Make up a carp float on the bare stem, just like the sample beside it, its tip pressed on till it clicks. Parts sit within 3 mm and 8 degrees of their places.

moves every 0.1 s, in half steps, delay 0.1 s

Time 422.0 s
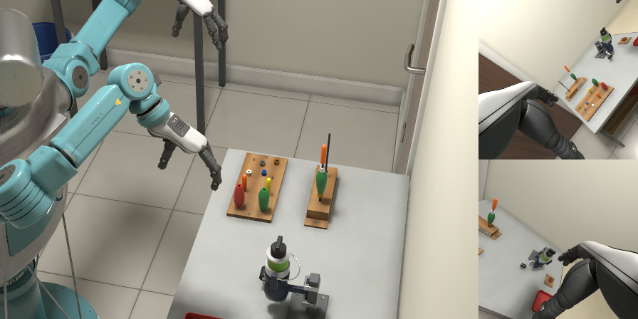C542 R478763537500600500592500460096t515488623i521606624m504606625e407740497 L477759651500600500408500540096t515512623i521394624m504394625e427762705

hold
Lm500502500
Li498500500m500519499
Li496500500m500544485
Li495500500m501555462
Lm502540456
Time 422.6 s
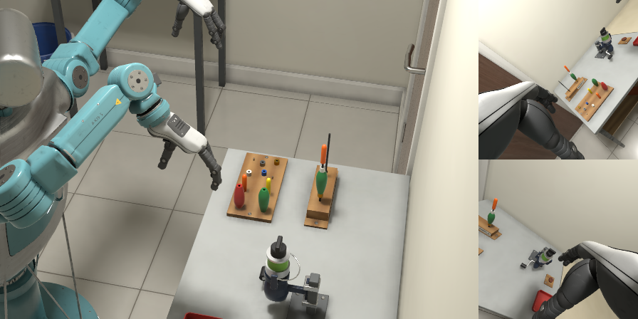C542 R478763537500600500592500460096t515488623i521606624m504606625e407740497 L477759651500600500408500540080t515512623i517394624m504439609e427762705

Li498500500
hold
Lm500501494
Li500501500m500500495
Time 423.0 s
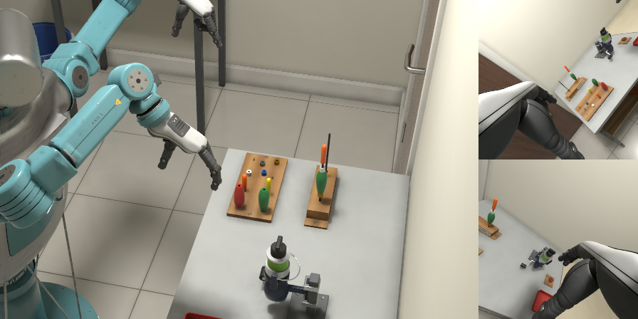C542 R478763537500600500592500460096t515488623i521606624m504606625e407740497 L477759651500600500408500540072t515512623i516395624m506457578e427762705

L504504499t500494501i500506501
L510512498t500489501i500511501
L524526495496502501500t500488501i500514501
L538542492493504505500t500487500i500514500
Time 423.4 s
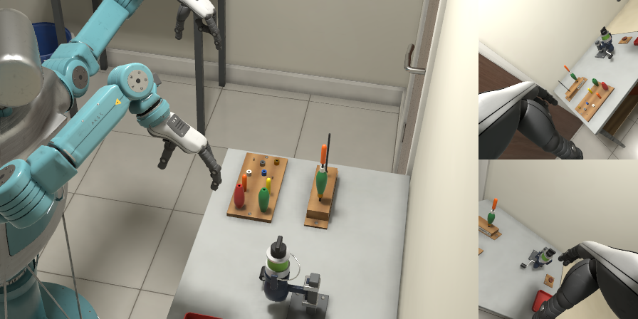C542 R477763537500600500592500460096t515488623i521606624m504606625e407740497 L479762651500600499409500541056t515502624i516406625m506456574e428764705

L548556490491504505500t500488500i500513500
L555566487489504504500t500487500i500513500
L560570488487506505500t500487500i500513500
L561574487486506508500t500489500i500512500
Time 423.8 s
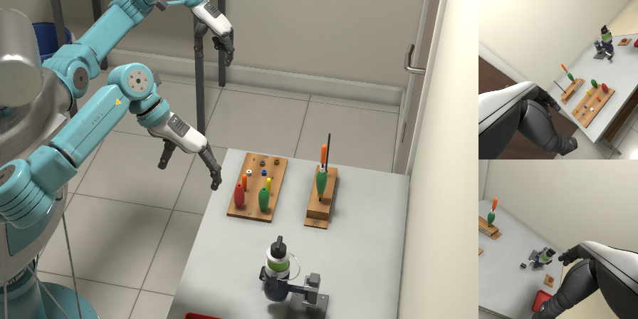C542 R478763537500600500592500460096t515488623i521606624m504606625e407740497 L490775648495600491410499544032t515487624i516423625m506456574e432772704

L561574487488506507500t500491500i500510500
L559572486487504505500t500491500i499504500
L559572486487504505500t500498500i499500500
L560574488487506505500t501490498i501513497m500500499
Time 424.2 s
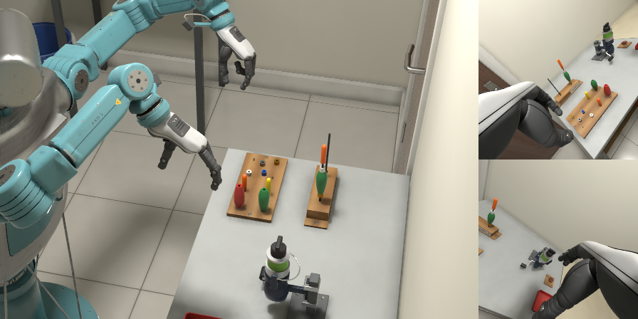C542 R478763537500600500592500460096t515488623i521606624m504606625e407740497 L502791645489598482412499547018t515477624i515431625m506456574e433773703

L560574488487506505500t500499500i500503500m501500500
L561574485487504505500t500495499i500504499
L561574485487504505500t501482495i502514495m500500498
L561572485487506505500t500500501i500497501m499500500
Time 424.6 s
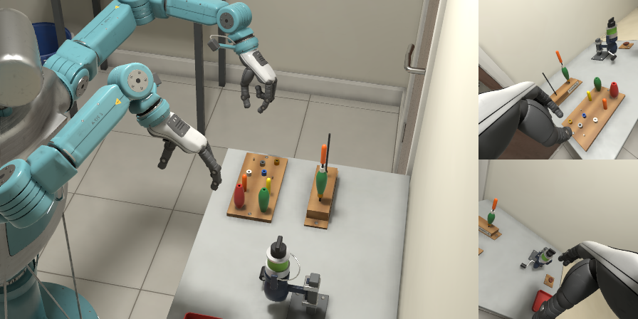C542 R477763537500600500592500460096t515488623i521606624m504606625e407740497 L515807642483595474414499551005t516468623i516441623m507457573e438763699

L559572486487506505500t500497500i500502500
L554570486488506507500t499509503i498490503
L547562484489504504500i499494501m500500501
L537552486492502501500e544530468
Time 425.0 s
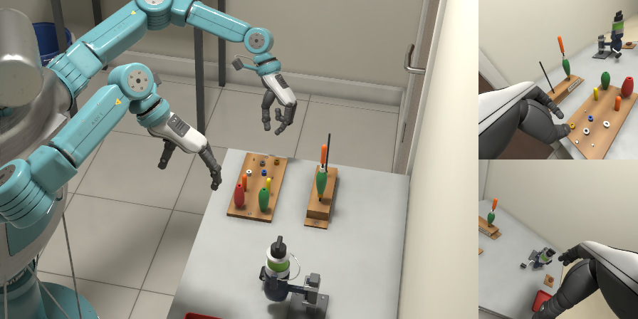C542 R478763537500600500592500460096t515488623i521606624m504606625e407740497 L526821638477592467416499555009t515471624i515436625m506456574e451763689

L524538489494502500500t500502500e529528480
L512526493e517518487
L505512496e508506493
Le501504497
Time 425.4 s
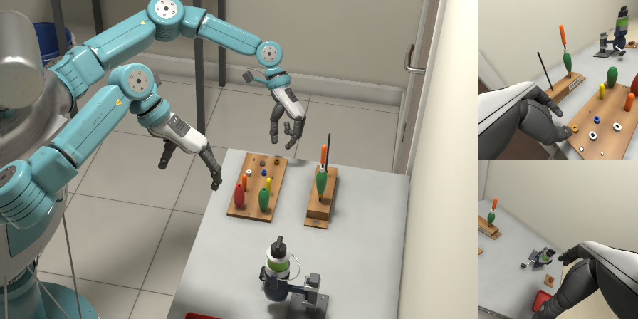C542 R478763537500600500592500460096t515488623i521606624m504606625e407741497 L529827637477591465417500556012t515473624i515434625m506456574e455767685

L500500500
hold
hold
L499506496
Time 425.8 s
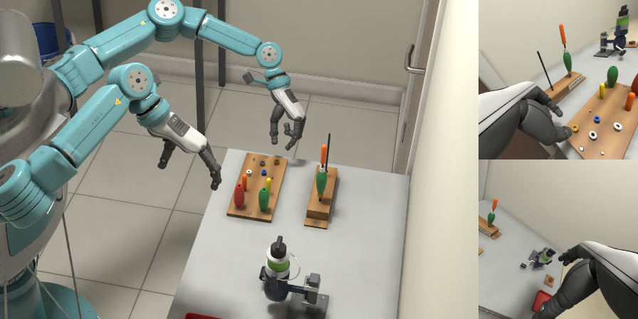C542 R478763537500600500592500460096t515488623i521606624m504606625e407740497 L529828637477591465417500555012t515473624i515434625m506456574e455767686

L495518493501500502500
L492532490
L490542485
L490542485
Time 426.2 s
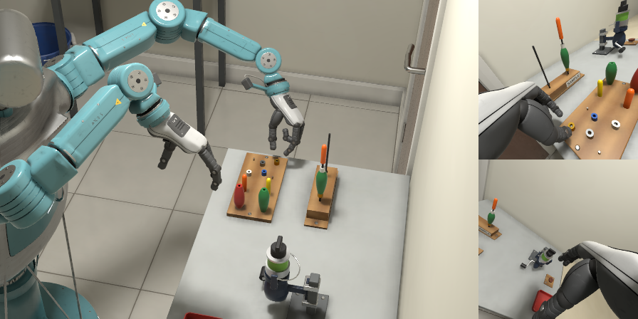C542 R478763537500600500592500460096t515488623i521606624m504606625e407740497 L528833635476591465417499555012t515473624i515434625m506456574e455769685

L493532488
L495518493
L499508496
hold
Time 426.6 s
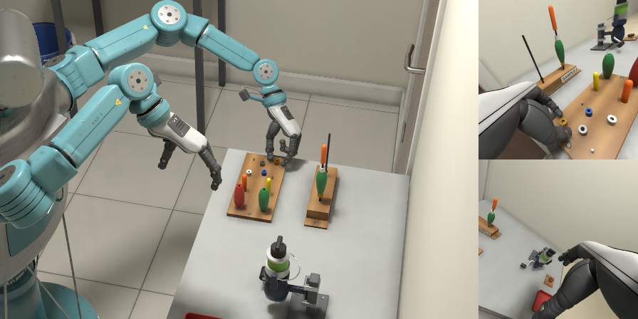C542 R477763537500600500592500460096t515488623i521606624m504606625e407740497 L527838633476591465417500555013t515473624i515434625m506456574e456771685

L500502500t500496500i500503500
Lt500494500i500504500
Li500504500
Lt499494500i500505500
Lt499495500i500505500
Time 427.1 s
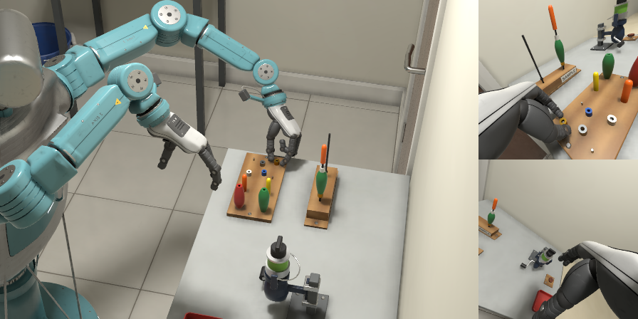C542 R477763537500600500592500460096t515488623i521606624m504606625e407740497 L527838633476591465417499555006t516469625i515438625m506456574e456771685

Lt499494499i500505500
Lt499498499i500501500
Lt500494498i501504498m500500499
Lt500492498i501507498m500500497
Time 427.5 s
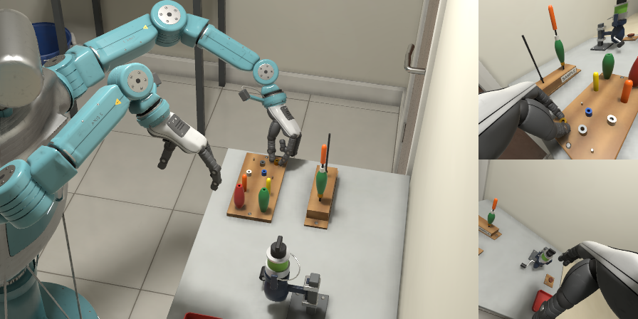C542 R477763537500600500592500460096t515488623i521606624m504606625e407740497 L527838633476591465417499555003t516467625i516441626m506456574e456771685

L500502500i501506498
Lm500500497
Li501506498m500500497
Lm500500497
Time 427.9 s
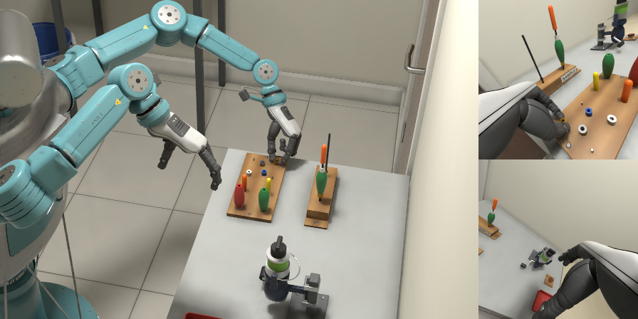C542 R477763537500600500592500460096t515488623i521606624m504606625e407740497 L527838633476591465417499555002t516466625i516441625m506456570e456771685

L500500500
L500488500m500500497
L500468500500496500500t500494498i501505498m500500497
L504440499500488500500t500496499i500503499
L508420499500480500500
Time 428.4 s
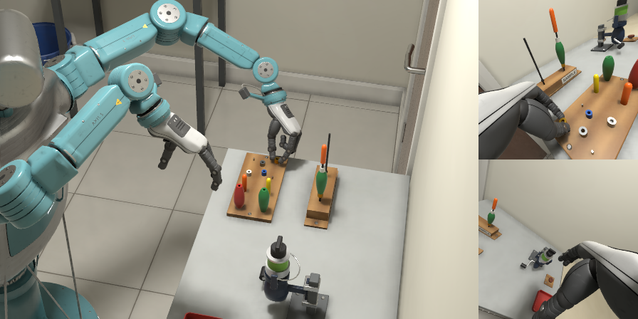C542 R478763537500600500592500460096t515488623i521606624m504606625e407740497 L527834633477591465416499554002t515465625i516441625m506456567e454768686

L519404493500474500500m500500501
L530400489500470500500t501496499
L547402482500470500500
L560412479500468500500
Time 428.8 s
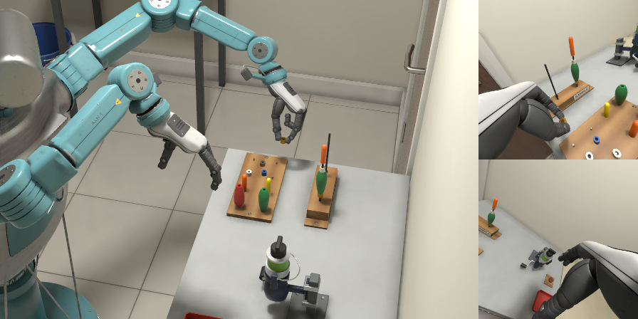C542 R477763537500600500592500460096t515488623i521606624m504606625e407740497 L532814631484591461407500536002t515466625i516441625m506456567e452757684

L573426472500468500500
L578438468499470498500
L575456467499474498500e539488427
L564474471499478498500t501495499i501505499e535508441
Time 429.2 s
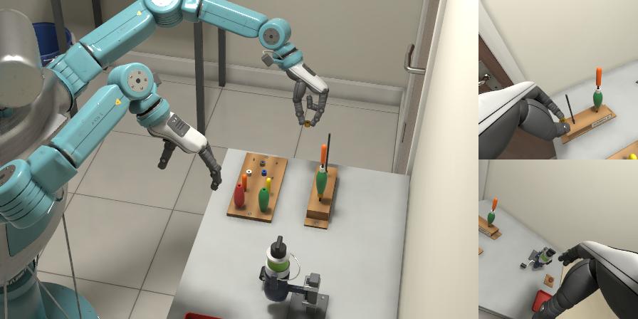C542 R478763537500600500592500460096t515488623i521606624m504606625e407740497 L548798625493590458401500515002t516466625i516441625m506456567e459750670

L545488478500486500500t501494498i501506498e526516456
L527498486502492499500i501507498m500500499e517512472
L512500491t500496499i500505499
Lm500500501
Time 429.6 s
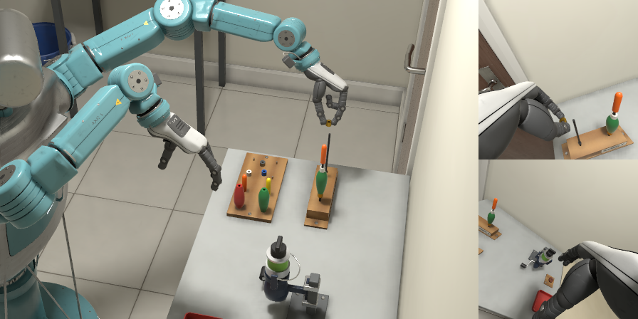C542 R478763537500600500592500460096t515488623i521606624m504606625e407740497 L556796620497591458400500506002t516465624i516441625m506456567e464753663

Lm500500501
hold
hold
L499500496
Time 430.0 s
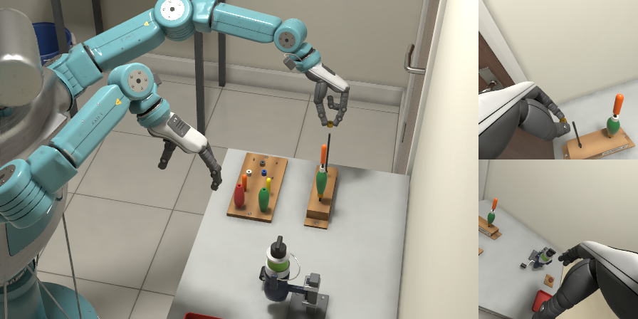C542 R478763537500600500592500460096t515488623i521606624m504606625e407740497 L556796620498591458400500506002t516466625i516441626m506456567e464753663

L499500492
L500502489
L500502489
L500502489
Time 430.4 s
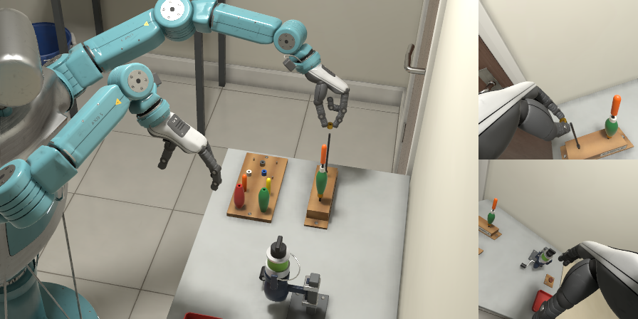C542 R478763537500600500592500460096t515488623i521606624m504606625e407740497 L556796618498591458400500506002t516466625i516441626m506456567e464752662

L499502487
L498504490
L499504492
L500506494
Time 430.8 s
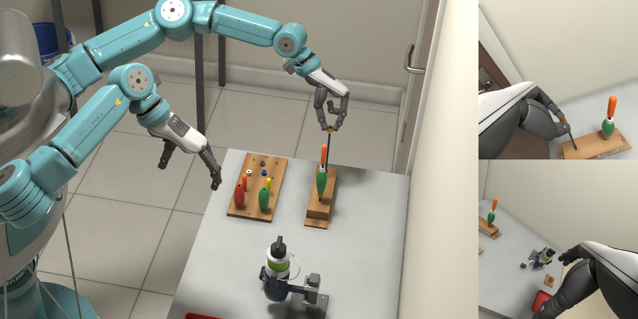C542 R478763537500600500592500460096t515488623i521606624m504606625e407740497 L556797616498591458400500506002t516466625i516441626m506456567e464752661

L500510496
L500512500
L501510502
L500510500
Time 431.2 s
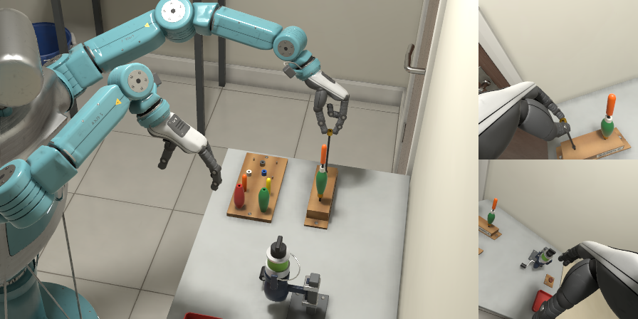C542 R478763537500600500592500460096t515488623i521606624m504606625e407740497 L556799616498591458400500506002t516466625i516441626m506456567e464753661

L499508498
L500506500
hold
hold
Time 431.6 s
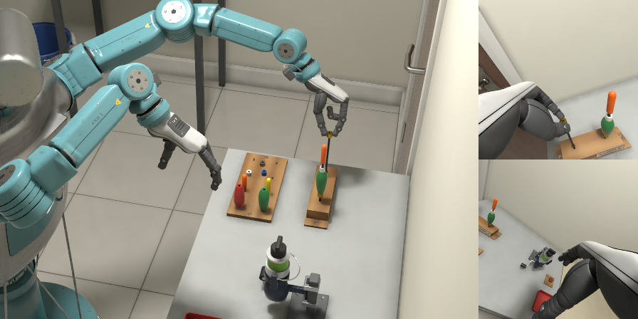C542 R478763537500600500592500460096t515488623i521606624m504606625e407740497 L556800616498591458400500506002t516466625i516441626m506456567e464753662

L500502500
L500510500
L500524500
L500546500
L500566500
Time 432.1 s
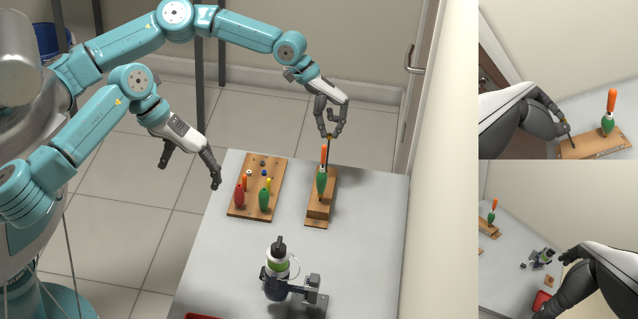C542 R477763537500600500592500460096t515488623i521606624m504606625e407740497 L556804616498591458400500506002t516466625i516441626m506456567e465755662

L499576498
L499576498
L498568501
L498556501
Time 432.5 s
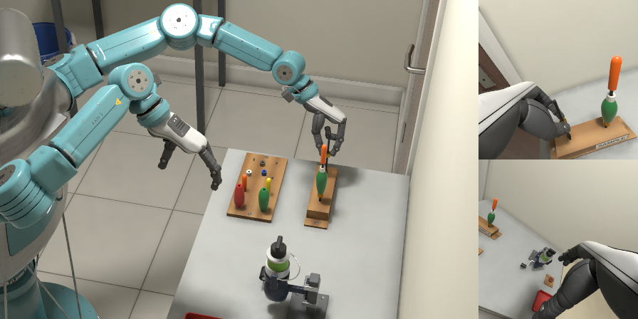C542 R478763537500600500592500460096t515488623i521606624m504606625e407740497 L556819616498591458400500506002t516466625i516441626m506456567e467762663

L500540500
L500526500
L500514500
L500508500t500497499i500503499
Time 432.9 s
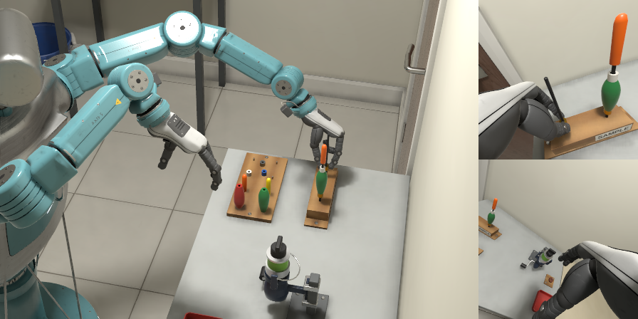C542 R478763537500600500592500460096t515488623i521606624m504606625e407740497 L556827616498591458400500506002t516466625i516441626m506456567e467765663

L501502502t500499500i500501500
L501500502t500501500i500499500
Lt500501500i500499500
Lt500502500i500498500
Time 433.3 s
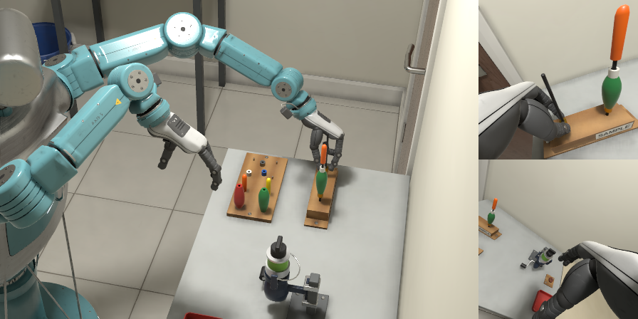C542 R478763537500600500592500460096t515488623i521606624m504606625e407740497 L556828616498591458400500506004t516467625i516440626m506456568e467765663

Lt500503500i499497500
Lt500505500i499494500m500500501
Lt500507500i500493500m500500502
Lt500502500i500497500m500500502
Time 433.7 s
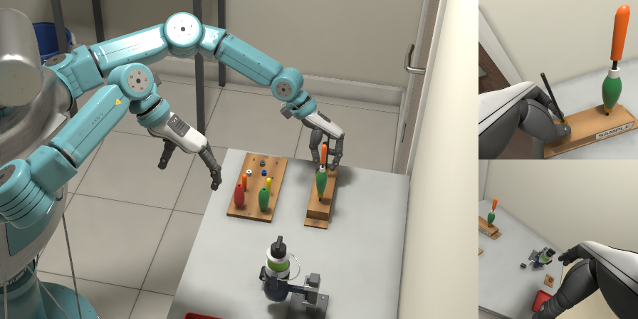C542 R478763537500600500592500460096t515488623i521606624m504606625e407740497 L556828616498591458400500506010t515471625i515436626m506456568e467765663

L500496506t500502500i500498500m500500502
L500490517t500506499i500494499m500500502
L496482527500496500500t500510499i500491499m500500502
L488474535500492500500t500508500i500492500m500500502
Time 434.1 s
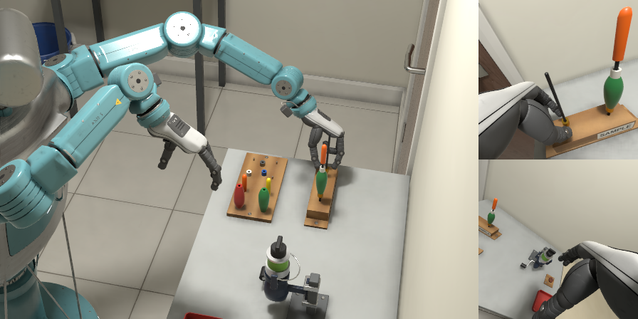C542 R478763537500600500592500460096t515488623i521606624m504606625e407740497 L556826618498591458400500505018t515476624i515430625m506456571e466764665

L470468522500486500500m500500502
L446468499500482500500m500500503e465410509
L443476485500482500500e470408488
L456486485500486500500
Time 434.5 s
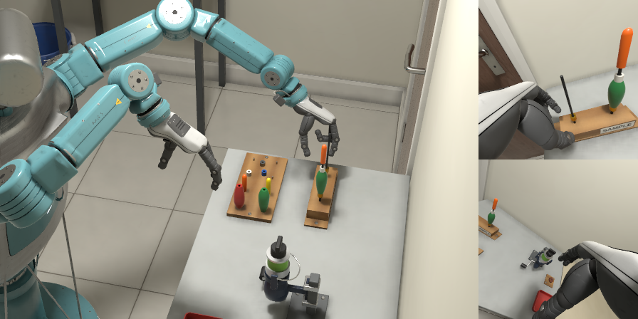C542 R478763537500600500592500460096t515488623i521606624m504606625e407740497 L548820621503591458400501495028t515483625i515424626m506456574e460749667

L468496484499490503500
L473498485499492503500
L474496482501492502500
L472496483501490502500e488460462
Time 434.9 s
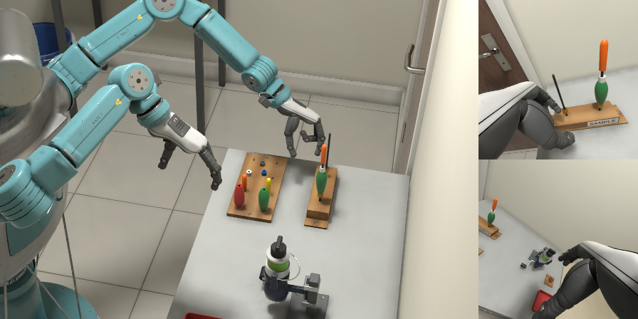C542 R478763537500600500592500460096t515488623i521606624m504606625e407740497 L541819618506590458401500487028t515483625i515424626m506456575e457738659

L472496483500490500500e487474483
L468498478500488500500e487482499
L463498471500486500500e488492513
L459496466500486500500e491502527
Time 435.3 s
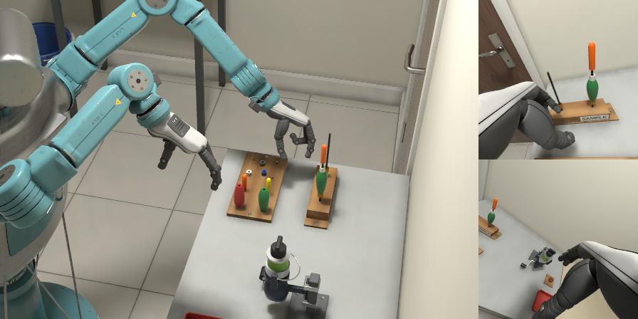C542 R478763537500600500592500460096t515488623i521606624m504606625e407740497 L535818614509591459402500479028t515483625i515424626m506456575e454734658

L459496465500486500500e494508530
L448498454500482500500e501516525
L435502442498476501500e509522514
L437502441498476501500e518526502
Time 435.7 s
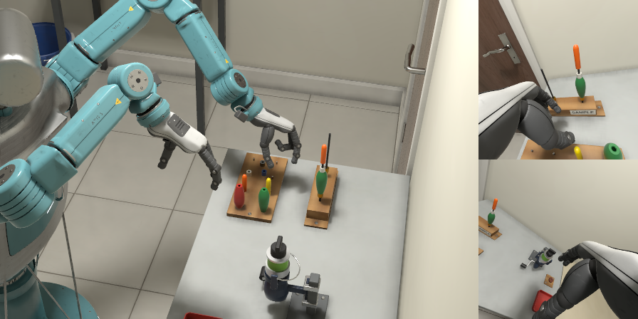C542 R478763537500600500592500460096t515488623i521606624m504606625e407740497 L524818605514591460405500467028t515483625i515424626m506456575e455737663

L449504451500480500500e521522492
L466508466500488500500e518518487
L481510479e514516491
L494506490e507510497
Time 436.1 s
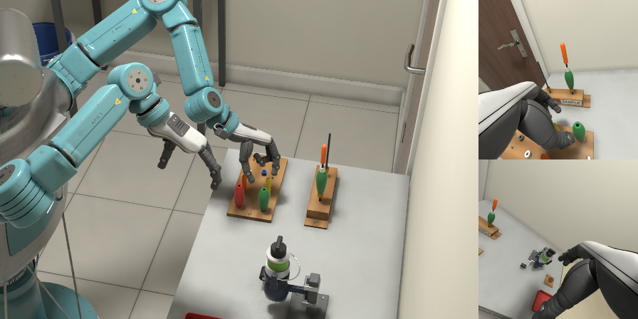C542 R477763537500600500592500460096t515488623i521606624m504606625e407740497 L515819596519590462410500456028t515483625i515424626m506456575e458741661

L499502496
hold
hold
L503512497501498502500e510516498
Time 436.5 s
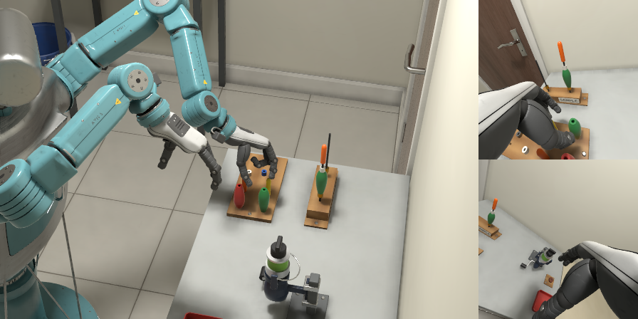C542 R477763537500600500592500460096t515488623i521606624m504606625e407740497 L514819595519590461410500456028t515483625i515424626m506456575e458741661

L506524493e518530497
L508536488e524540491
L511540483e525544488
L507536484e522540490
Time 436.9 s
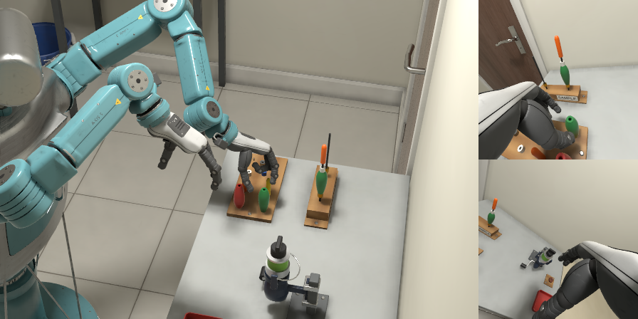C542 R478763537500600500592500460096t515488623i521606624m504606625e407740497 L516825593518591462411499455028t515483625i515424626m506456575e463749660

L505526490500500500500e514528492
L504512494e509522501
L501506497e505516502
Le501508504
